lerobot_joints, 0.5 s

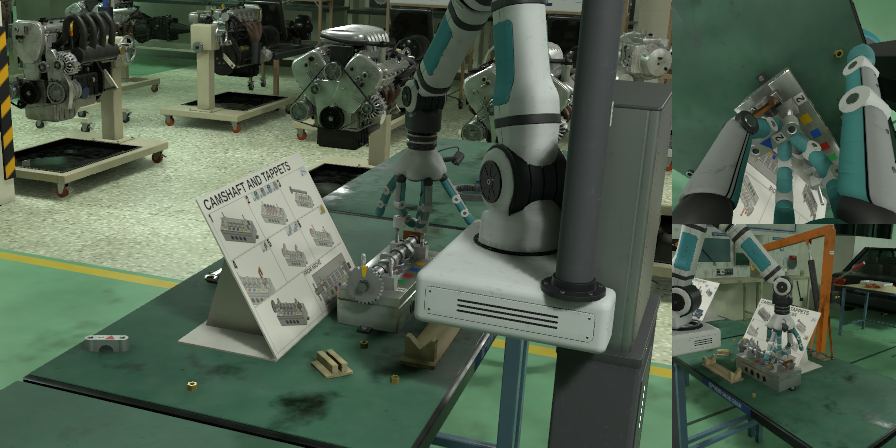R joints 47 7 130 0 42 -139, 325 -281 148, 0 0 -100, -5 100 0, 15, tips 0 -17 146, 100 -32 140, 9 13 145, -8 12 145, -89 -29 146. Torso joints 658. Base. Camera -236 1451 674, 38 -88 -29, -92 -40 3
{"j1.pos": 46.7, "j2.pos": 7.1, "j3.pos": 130.3, "j4.pos": 0.0, "j5.pos": 42.4, "j6.pos": -139.5, "grip.pos": 10, "thumb_x.pos": 0.0, "thumb_y.pos": -16.9, "thumb_z.pos": 146.0, "index_x.pos": 99.9, "index_y.pos": -32.2, "index_z.pos": 140.1, "middle_x.pos": 9.0, "middle_y.pos": 12.5, "middle_z.pos": 145.3, "ring_x.pos": -8.1, "ring_y.pos": 12.3, "ring_z.pos": 145.4, "little_x.pos": -88.9, "little_y.pos": -28.6, "little_z.pos": 145.5, "t1.pos": 658.4, "forward.pos": 0.0, "left.pos": 0.0, "turn_left.pos": 0.0}

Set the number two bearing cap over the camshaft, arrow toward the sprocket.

{"j1.pos": 46.6, "j2.pos": 10.6, "j3.pos": 131.0, "j4.pos": 0.0, "j5.pos": 38.0, "j6.pos": -139.4, "grip.pos": 0, "thumb_x.pos": 0.0, "thumb_y.pos": 8.1, "thumb_z.pos": 129.0, "index_x.pos": 99.7, "index_y.pos": -32.1, "index_z.pos": 140.5, "middle_x.pos": 6.5, "middle_y.pos": -7.3, "middle_z.pos": 134.3, "ring_x.pos": -7.2, "ring_y.pos": -6.7, "ring_z.pos": 135.5, "little_x.pos": -89.3, "little_y.pos": -28.8, "little_z.pos": 145.1, "t1.pos": 658.4, "forward.pos": 0.0, "left.pos": 0.0, "turn_left.pos": 0.0}
